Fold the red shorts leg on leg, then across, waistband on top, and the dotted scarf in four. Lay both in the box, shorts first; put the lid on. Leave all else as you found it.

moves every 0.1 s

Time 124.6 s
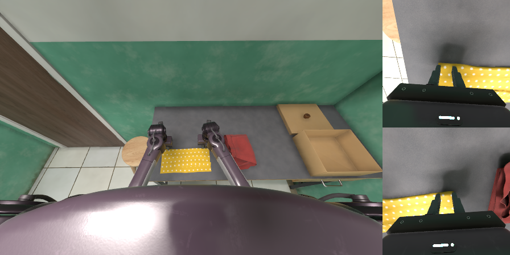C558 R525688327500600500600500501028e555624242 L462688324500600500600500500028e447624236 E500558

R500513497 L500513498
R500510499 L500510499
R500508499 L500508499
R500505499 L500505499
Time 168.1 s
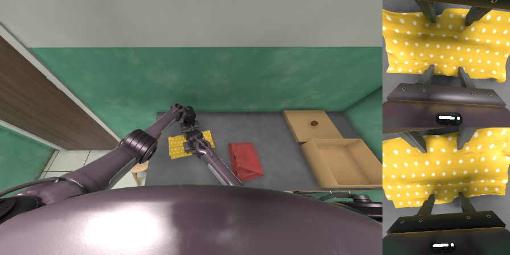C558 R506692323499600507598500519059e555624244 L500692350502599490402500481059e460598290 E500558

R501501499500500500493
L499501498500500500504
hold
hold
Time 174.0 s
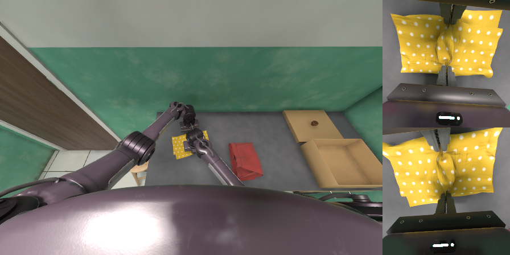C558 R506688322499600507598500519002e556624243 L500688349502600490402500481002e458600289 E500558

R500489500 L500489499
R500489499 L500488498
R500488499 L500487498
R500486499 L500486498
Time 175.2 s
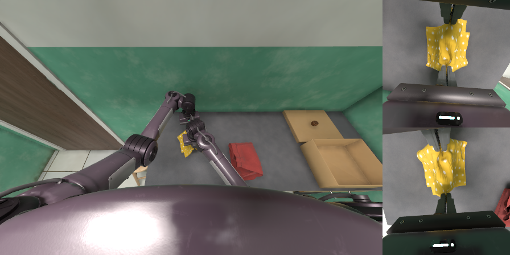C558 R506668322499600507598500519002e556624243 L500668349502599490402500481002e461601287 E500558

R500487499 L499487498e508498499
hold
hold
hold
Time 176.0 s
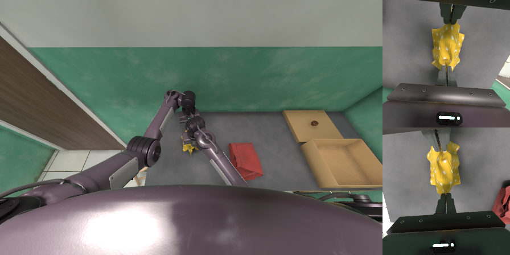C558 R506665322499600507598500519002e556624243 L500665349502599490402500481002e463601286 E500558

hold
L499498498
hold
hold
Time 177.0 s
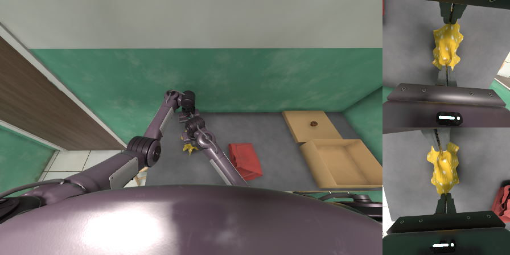C558 R506665322499600507598500519002e556624243 L500665349502599490402500481002e464601286 E500558

R499474498e498479502 L499473498e502477502
R500474499e498479502 L500473498e503477502
R500478499e498480502 L500477498e500478502
R500480499e498480502 L499479498e498479502
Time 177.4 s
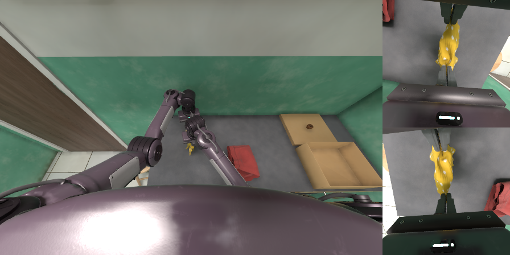C558 R506663322499600507598500519002e556624244 L500663349502599490402500481002e465600287 E500558

R500481499e498480501 L499480498e497479502
R500482499e498479501 L499481498e497479502
R500487499e499480501 L499486498e494481501
R500493499e499488501 L500493498
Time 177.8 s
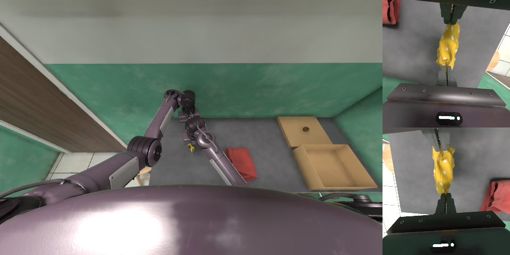C558 R506665322499600507598500519002e556624244 L500665349502599490402500481002e464601286 E500558

hold
hold
R500499499
hold
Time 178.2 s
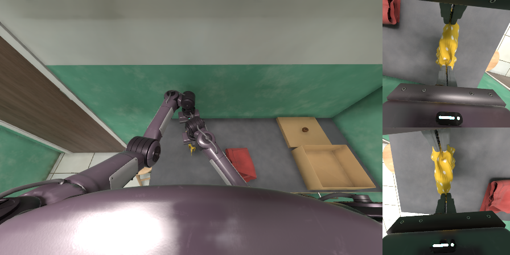C558 R506666322499600507598500519002e556624243 L500666349502599490402500481002e463601286 E500558

hold
hold
L499498498
hold
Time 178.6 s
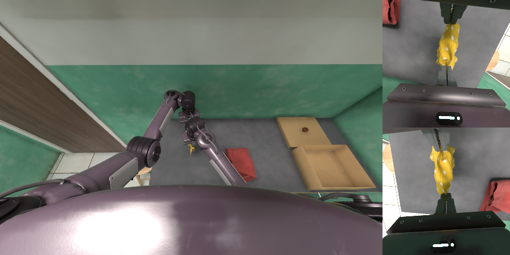C558 R506666322499600507598500519002e556624243 L500666349502599490402500481002e463601286 E500558

hold
hold
hold
hold
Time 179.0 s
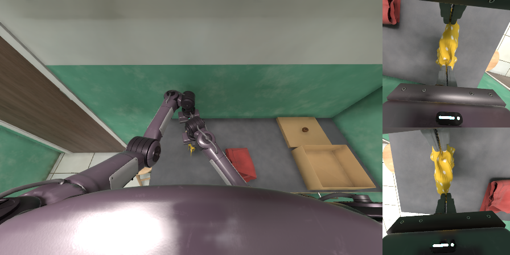C558 R506666322499600507598500519002e556624243 L500666349502599490402500481002e463601286 E500558

hold
hold
hold
hold
R502503499500496500500 L498503498500496500500e498503497
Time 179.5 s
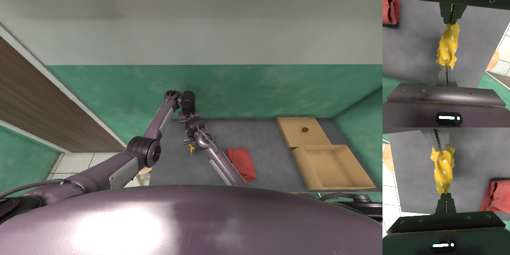C558 R506666322499600507598500520002e556624243 L500666349502599490402500480002e463601286 E500558

R503508500500492500500 L497507498500492500500e497508493
R504509500500490500500 L496508498500490500500e496510491
R504508500500490500500 L495507498501490500500e496509492
R504507501500490500500 L495506497501490500500e495506494
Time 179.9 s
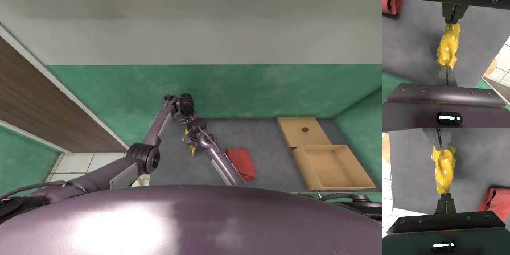C558 R507670323498600506594500534002e555624242 L498669349503599490406500466002e462605282 E500558

R504506502500490500500 L495505498500491500500e495504497
R504504502500491500500 L495504499500491500500
R505503502501491500500 L495503498500490500500
R505502503502489499500 L495501497501488498500
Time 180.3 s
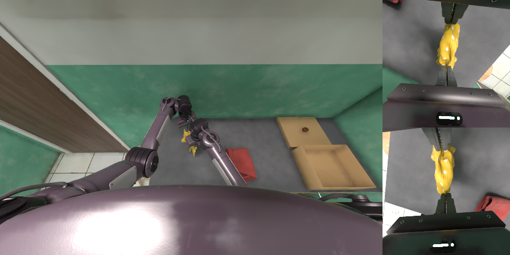C558 R509672324497600506589500546002e555624241 L496671349505599491411500454002e461607279 E500558

R506501504502487497500 L495500498503487497500
R506500505503486496500 L495500498503487497500
R505500506503486496500 L495500498503487497500
R505500507503487497500 L494500498503486497500
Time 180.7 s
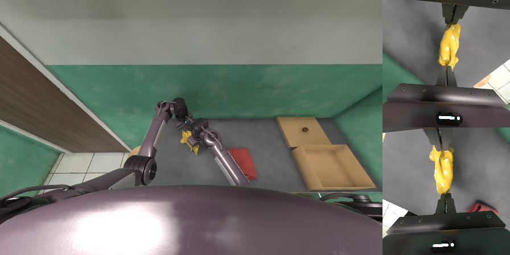C558 R512672327500599511576493565002e558624244 L494672348511599497424507436002e459612274 E500558

R505500507503487497500 L494500498504486497500
R505500508504486497500 L494500497504487496500
R505500508504486497500 L495499497503487496500
R504499509503487497500 L496499499503487497500
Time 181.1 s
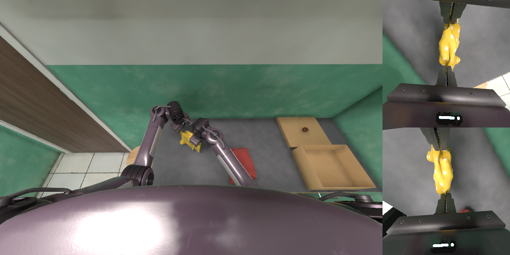C558 R514673331502599516562487577002e561623246 L492672348516599504437513423002e457616267 E500558

R504499509503487496500 L497499500503487497500
R504499509504488497500 L497499501504487497500
R503498510506489498500 L497499501506488498500
R503497511506489498500 L498497501507489498500
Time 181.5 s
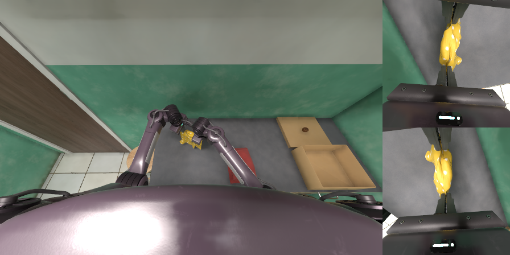C558 R515672336503597524544478587002e565622249 L490672349518597516456522413002e452619261 E500558

R503496511506489498500 L498495501506490497500
R503495512506489498500 L498495501506490497500
R503495512506489497500 L498495502506489498500
R502494513506489498500 L498495503506489498500
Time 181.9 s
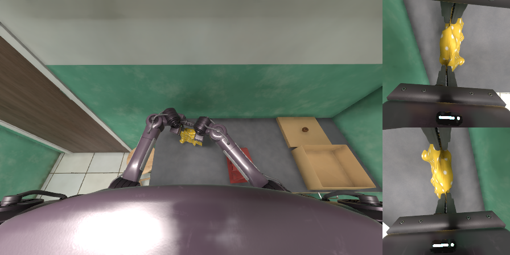C558 R516670342502595533528468591002e570621253 L490670350518594527471532410002e446621256 E500558

R502494513506489498500 L498494502506489498500
R501494512506489498500 L498494502506489498500
R501494511506490498500 L499494503506490498500
R502494511506492498500 L499494503506492499500
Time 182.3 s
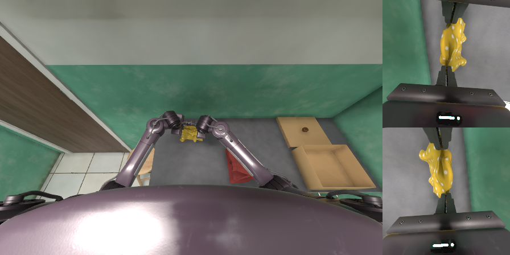C558 R517668348499591541513459591002e575619257 L489668352516591538487540409002e438621253 E500558

R502493511505495499500 L499494503506494499500
R501494511505496500500 L499494505505495499500
R501494511505495500500 L500494506504496500500
R502493510505495500500 L500493507504496500500
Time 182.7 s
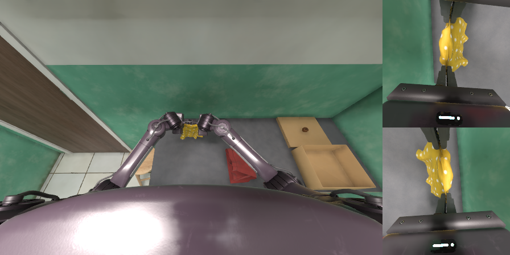C558 R518665353496588547506453588002e579617260 L489665354514588546493547412002e433621254 E500558

R501493510505495500500 L500493507505495500500
R500493510504496499500 L500492507505495500500
R501493510504496499500 L500493507505496500500
R500495506 L500496504503497500500
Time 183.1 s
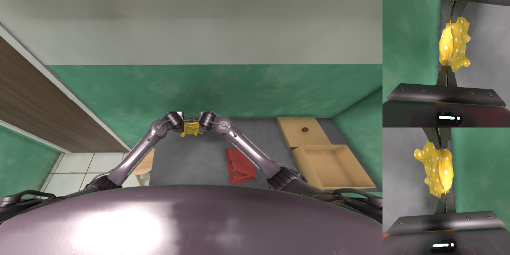C558 R518663357493585552501448585002e582615263 L489663357511585552499552415002e429619256 E500558

L499498501
hold
hold
hold
